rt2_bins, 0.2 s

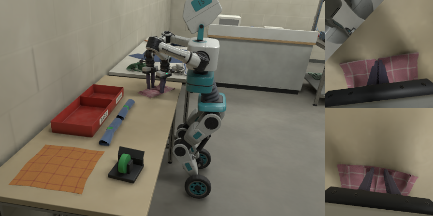R 410 -38 15, -7 5 -100, -55 -84 0, 35. L 313 25 15, 8 -5 -100, 54 84 0, 2. Base. Camera 43 1951 770, 12 -90 -42, -99 -16 5

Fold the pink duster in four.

0 128 128 128 128 128 128 176 128 128 128 128 128 128 255 128 128 128
